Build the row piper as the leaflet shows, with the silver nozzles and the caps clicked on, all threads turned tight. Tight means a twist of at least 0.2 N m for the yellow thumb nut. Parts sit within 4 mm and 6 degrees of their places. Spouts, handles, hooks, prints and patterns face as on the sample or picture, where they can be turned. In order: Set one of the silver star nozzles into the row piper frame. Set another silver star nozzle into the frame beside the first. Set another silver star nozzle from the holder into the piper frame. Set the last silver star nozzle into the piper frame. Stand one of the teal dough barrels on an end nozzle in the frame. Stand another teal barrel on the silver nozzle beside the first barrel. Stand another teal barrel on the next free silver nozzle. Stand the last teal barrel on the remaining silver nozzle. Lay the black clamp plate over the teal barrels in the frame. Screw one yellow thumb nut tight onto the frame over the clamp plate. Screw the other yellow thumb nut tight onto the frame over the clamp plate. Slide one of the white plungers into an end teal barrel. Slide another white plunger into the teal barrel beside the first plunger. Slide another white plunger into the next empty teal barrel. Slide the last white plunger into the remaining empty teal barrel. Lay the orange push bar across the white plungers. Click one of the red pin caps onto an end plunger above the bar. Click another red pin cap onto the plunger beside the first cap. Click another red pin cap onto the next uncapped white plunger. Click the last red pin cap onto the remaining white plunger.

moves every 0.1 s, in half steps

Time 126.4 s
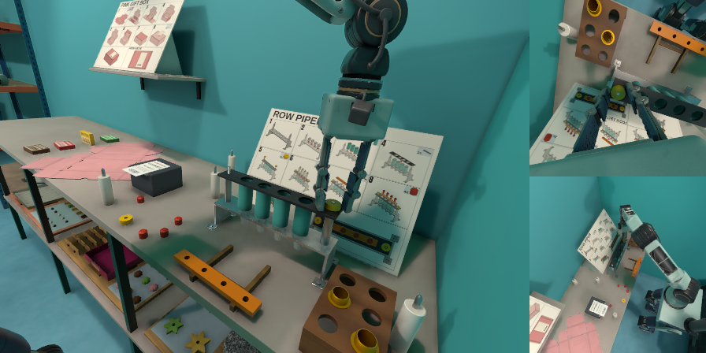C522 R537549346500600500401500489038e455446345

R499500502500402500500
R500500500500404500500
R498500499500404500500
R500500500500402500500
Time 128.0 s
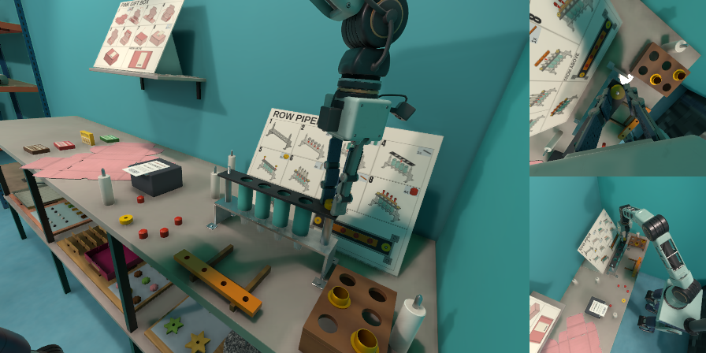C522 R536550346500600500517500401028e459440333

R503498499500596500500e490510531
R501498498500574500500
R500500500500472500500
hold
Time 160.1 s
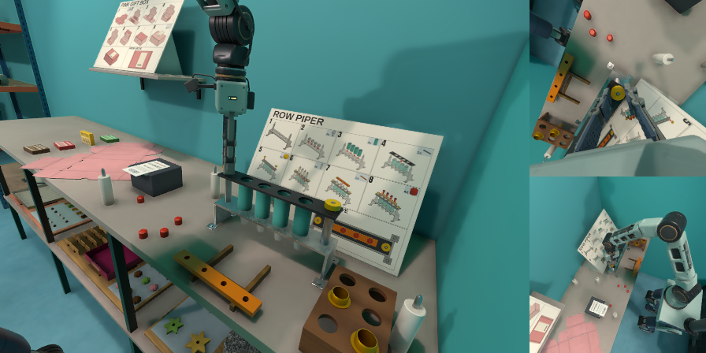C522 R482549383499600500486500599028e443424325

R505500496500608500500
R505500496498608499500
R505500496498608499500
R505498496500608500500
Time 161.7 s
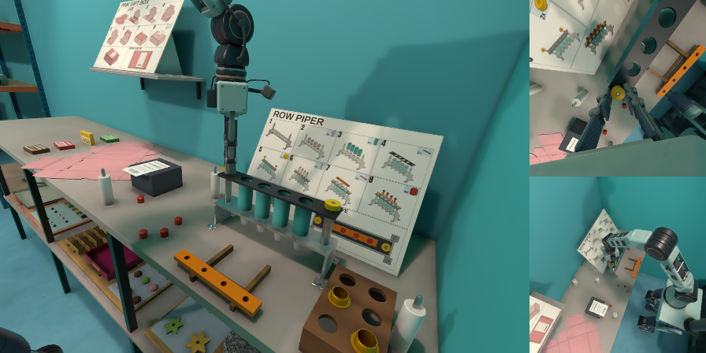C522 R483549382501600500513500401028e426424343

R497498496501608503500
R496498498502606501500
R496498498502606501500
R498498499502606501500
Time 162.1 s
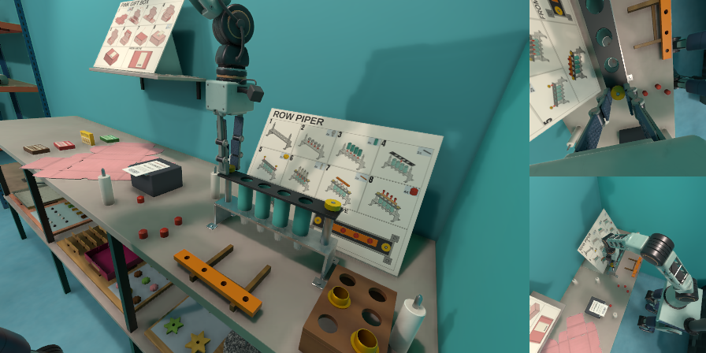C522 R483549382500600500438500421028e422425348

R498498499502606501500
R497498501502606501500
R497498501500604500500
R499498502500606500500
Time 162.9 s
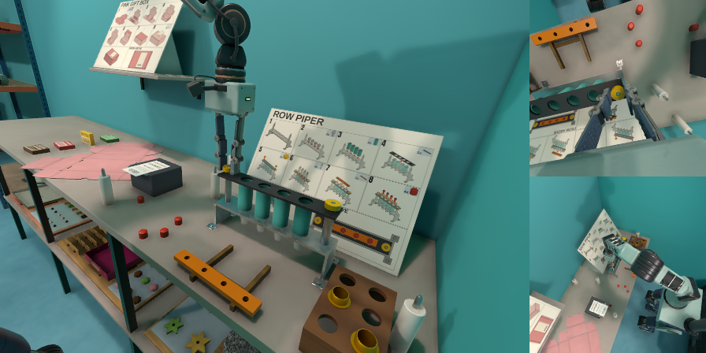C522 R482549382500600500422500562028e411432359

R502498501502574501500
R502498501500542500500
R502498501502514501500
hold
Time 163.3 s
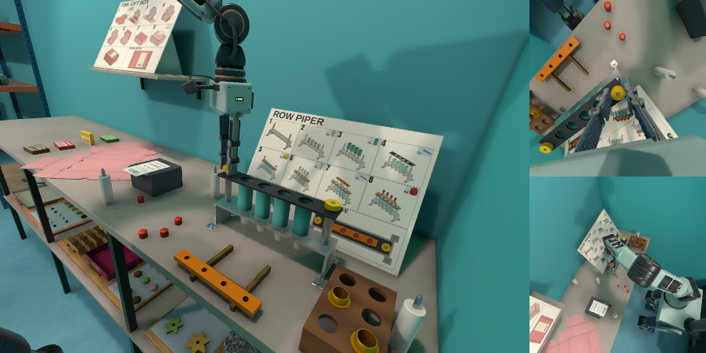C522 R482549382500600500448500586028e409434362

hold
R502498501500468500511
R502498501500436500500
R503498499502414501500
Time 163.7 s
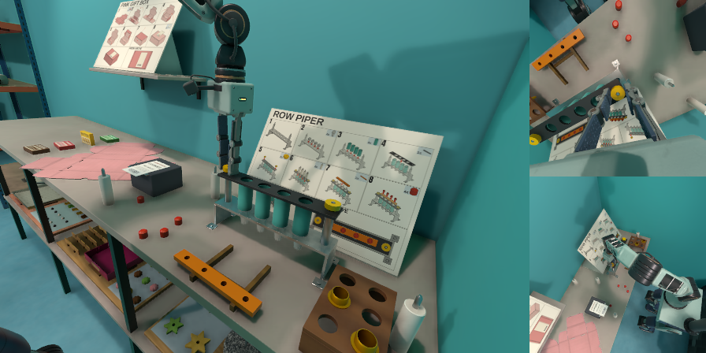C522 R483549382500600500430501572034e411433361

R501498498500402500500
R501500498500396500500
R500500500500394500500
R500500500500396500500
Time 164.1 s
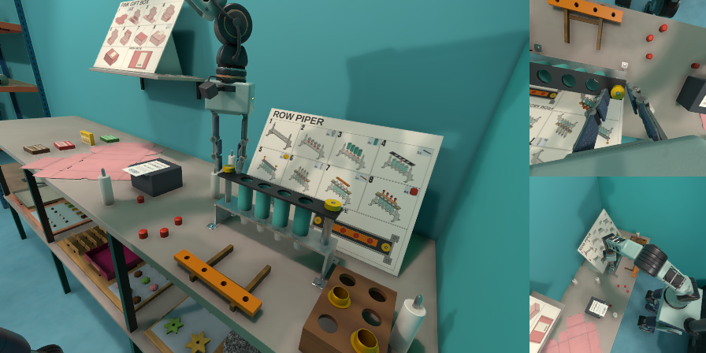C522 R483549382500600500400500503039e416428354

R500500500500398500500
R500500500500398500500
R500500500501398498500
R500500500501396498500
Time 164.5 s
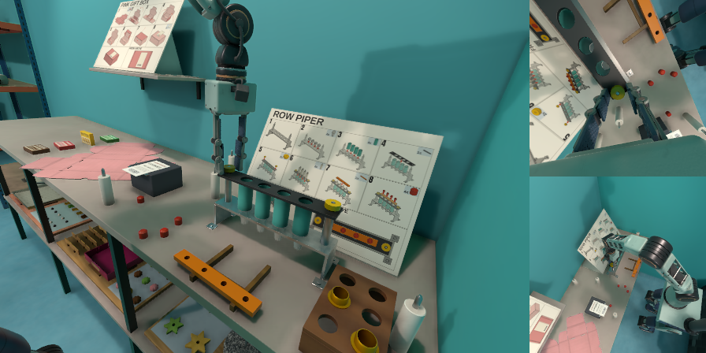C522 R483549382500600500427500432039e421425348

R500500500500396500500
R500500500500396500500
R501500498500398500500
R499500497498396499500
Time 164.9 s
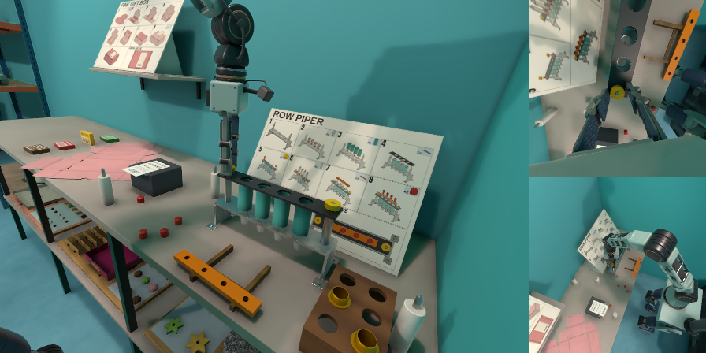C522 R483549382500600500496500400039e425424343

R500498500498394499500
R500500500500396500500
R500500500500398500500
R500500500500396500500
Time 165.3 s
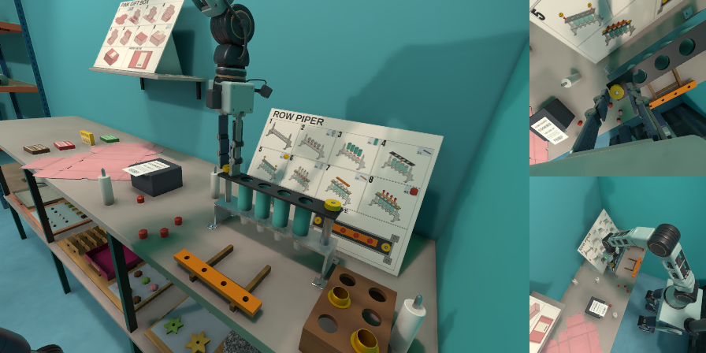C522 R483549382500600500562500421039e430423339

R500500500500398500500
R501500498500396500500
R500500500500396500500
R500500500498396499500
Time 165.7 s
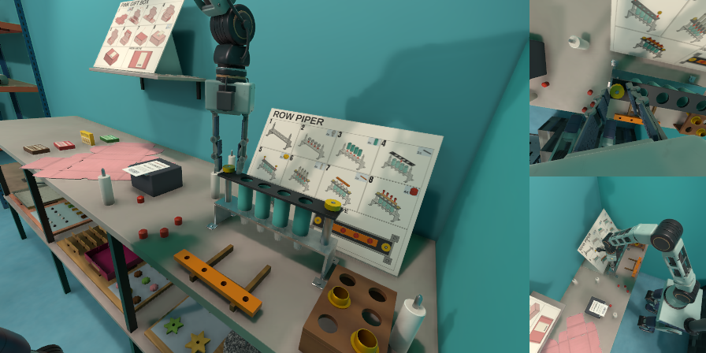C522 R483549382500600500600500498039e434423334

R500500500498396499500e513502489
R500500500500396500500
R500500500500398500500
R501500498500398500500
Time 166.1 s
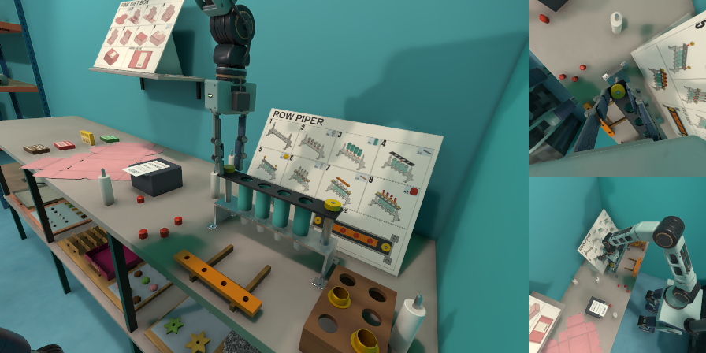C522 R483549382500600500579500562039e437423331

R500500500500396500500
R500502500500396500500
R500502500500398500500
R500500500500396500500
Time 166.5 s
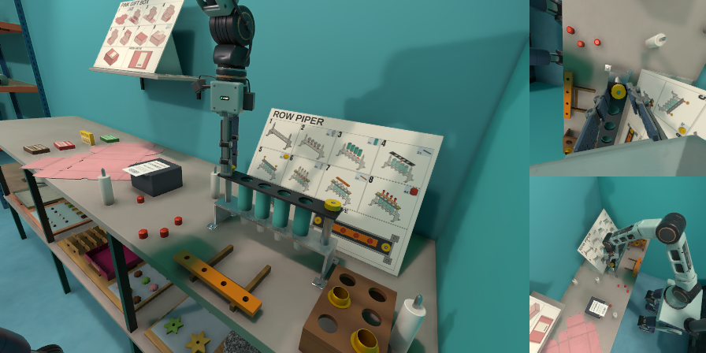C522 R483549382500600500502500600039e442424326

R500500500500400500500
R500500500500410500500
R500500500500430500479
R500500500500486500500
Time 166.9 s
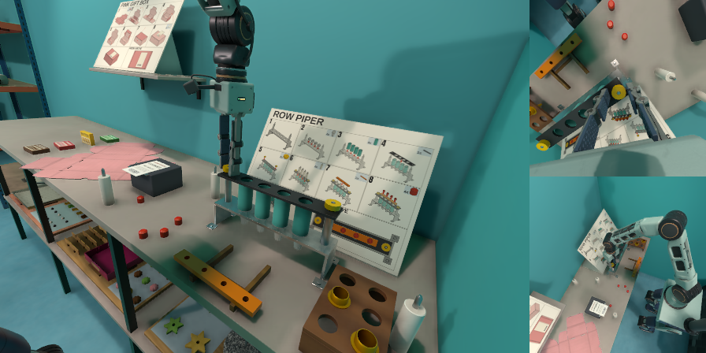C522 R483549382500600500440500580039e446425323

R500500500500546500500
R500500500500582500500
R504500497500600500500
R504500497500608500500
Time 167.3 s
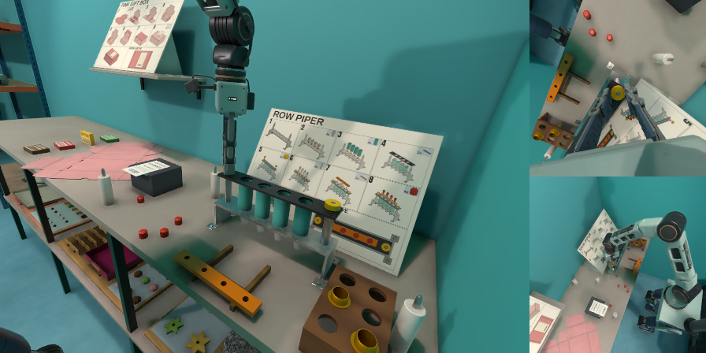C522 R482549383499600500486500599028e443424326

R505500496500608500500
R505498496500608500500
R505498496500606500500
R503498495500606500500
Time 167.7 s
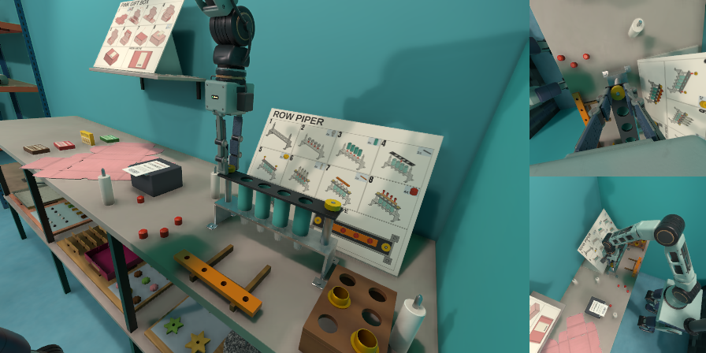C522 R482549383499600500561500579028e439423330

R503498495498606499500
R503498495498606499500
R503498495500606500500
R501498494500606500500
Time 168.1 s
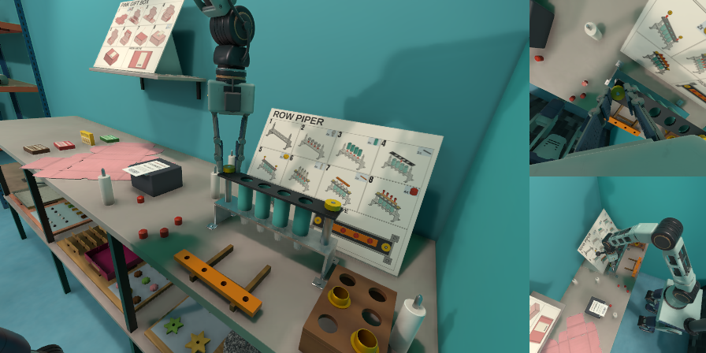C522 R483549383500600501599500513028e435423334

R501498494499608502500
R501498494499606502500
R501498494499606502500e475502525
R498498495499606502500
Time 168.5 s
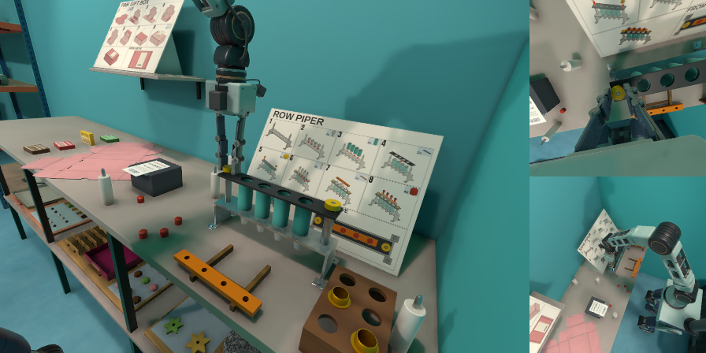C522 R483549383500600501579500439028e430423338

R498498495499606502500
R498498495499608502500
R497498496501608503500
R497498496501606503500
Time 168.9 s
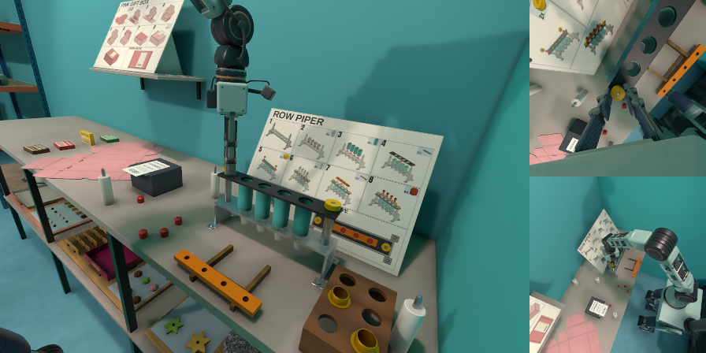C522 R483549382501600500513500401028e426424343

R497498496501608503500
R497498496502608501500
R498498499502606501500
R498498499502606501500
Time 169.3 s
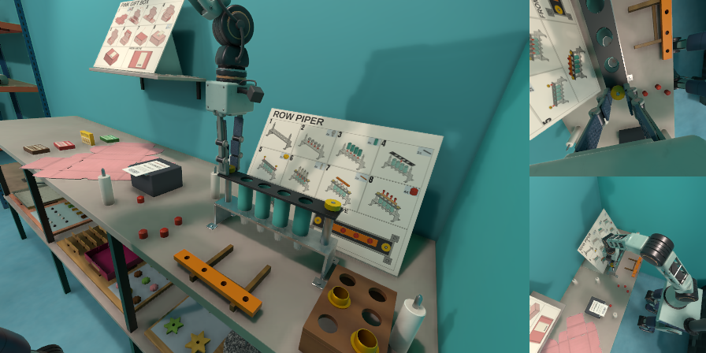C522 R483549382500600500439500421028e422426348

R498498499502608501500
R498498499500606500500
R497498501500604500500
R499498502500602500500
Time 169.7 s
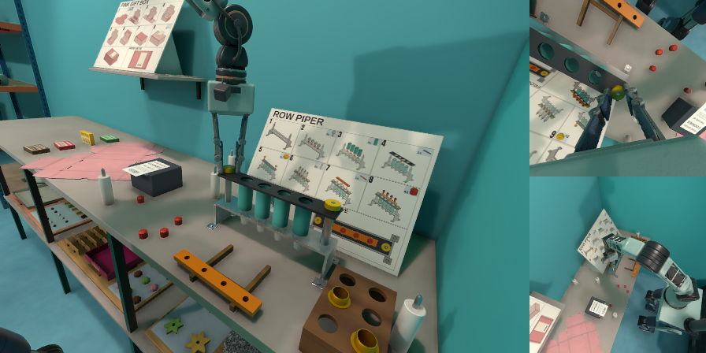C522 R483549382500600500401500489028e417428353

R499498502500600500500
R500500500500466500500
hold
hold
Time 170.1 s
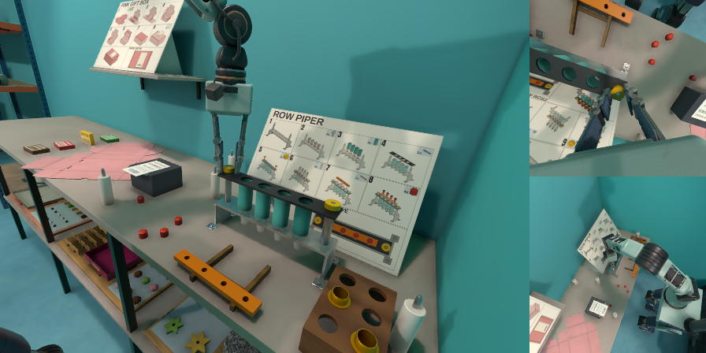C522 R483549382500600500400500495027e416428354

hold
hold
R500498500500504500500
R500498500500510500500
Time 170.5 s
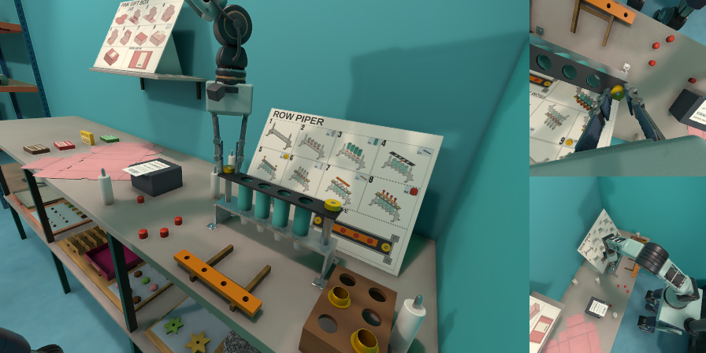C522 R483549382500600500400500495027e417428354

R500498500500516500500
R500498500500516500500
hold
R500498500500506500500
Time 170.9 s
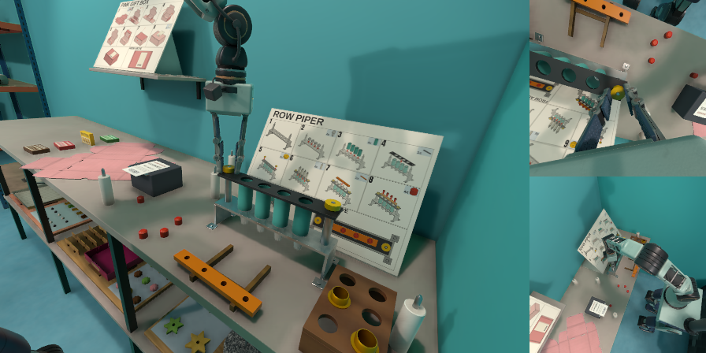C522 R483549382500600500400500501027e416428354

hold
hold
R500498500500504500513
hold
hold
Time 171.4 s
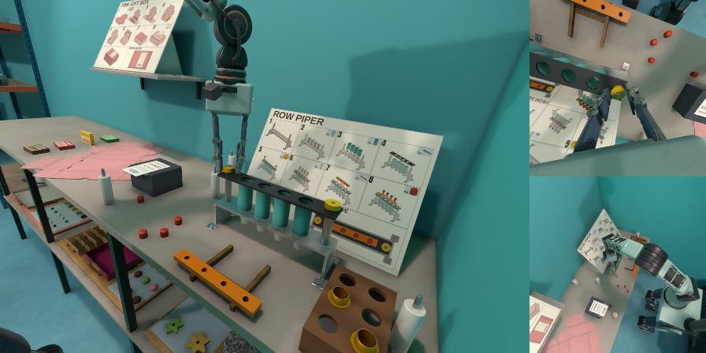C522 R483549382500600500400500502039e416429354

hold
R500492500500502500503
R498478499500500500500
R497470505500492500500
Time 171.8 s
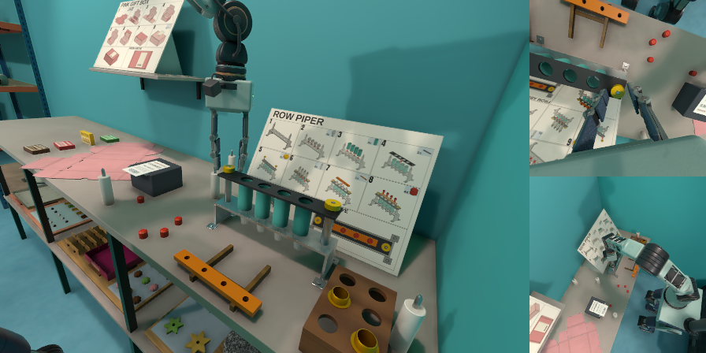C522 R483547382500600500400500503044e415428353

R492472519500480500500
R485484533500470500500
R482496542500466500500
R481504544500466500500
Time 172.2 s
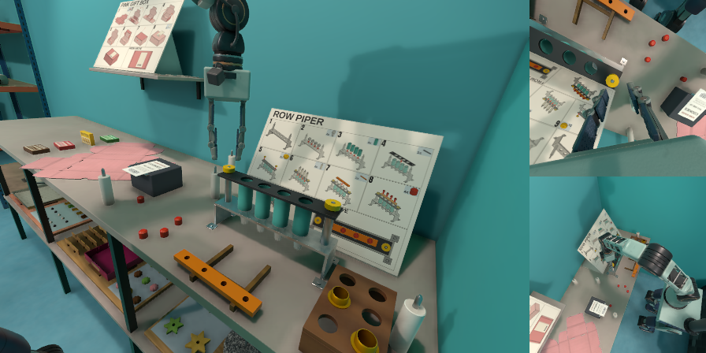C522 R480543388500600500401500483044e414427352

R481508544500466500500
R480508546500464500500
R481508544500464500500
R480508546500464500500
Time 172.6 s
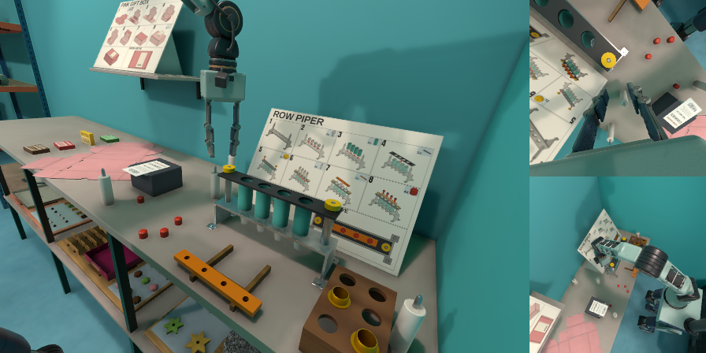C522 R476545397500600500408500460044e414429355

R481510544502466501500
R481512544502466501500
R481512544500466500500
R482514542500466500500
